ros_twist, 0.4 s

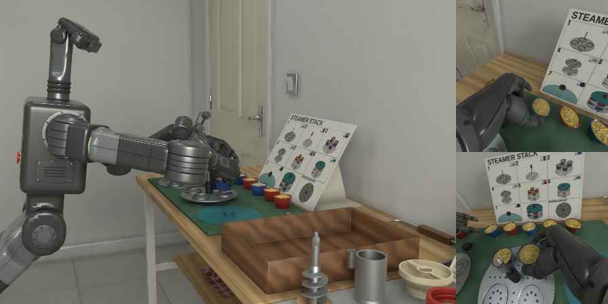R 534 -50 79, 17 67 -72, 97 -25 0, 33, tips 15 14 124, 15 80 125, 6 45 63, -10 42 56, -22 42 51. L 648 165 92, 43 -54 -72, -79 -62 0, 44, tips 15 -7 124, 15 -87 126, 6 -44 74, -10 -40 66, -21 -39 59. Base. Camera -44 -1500 443, 37 91 -17, 93 -38 0

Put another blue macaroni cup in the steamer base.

right_twist: {linear: {x: 0.002, y: -0.003, z: -0.001}, angular: {x: 0.00, y: 0.00, z: 0.00}}
right_gripper: {position: 0.018}
right_thumb: {thumb_x: 0.000, thumb_y: 0.000, thumb_z: 0.000}
right_index: {index_x: 0.000, index_y: 0.000, index_z: 0.000}
right_middle: {middle_x: 0.000, middle_y: 0.000, middle_z: 0.000}
right_ring: {ring_x: 0.000, ring_y: 0.000, ring_z: 0.000}
right_little: {little_x: 0.000, little_y: 0.000, little_z: 0.000}
left_twist: {linear: {x: 0.000, y: -0.002, z: 0.000}, angular: {x: 0.00, y: 0.00, z: 0.00}}
left_gripper: {position: 0.044}
left_thumb: {thumb_x: 0.000, thumb_y: 0.000, thumb_z: 0.000}
left_index: {index_x: 0.000, index_y: 0.000, index_z: 0.000}
left_middle: {middle_x: 0.000, middle_y: 0.000, middle_z: 0.000}
left_ring: {ring_x: 0.000, ring_y: 0.000, ring_z: 0.000}
left_little: {little_x: 0.000, little_y: 0.000, little_z: 0.000}
cmd_vel: {linear: {x: 0.000, y: 0.000}, angular: {z: 0.000}}
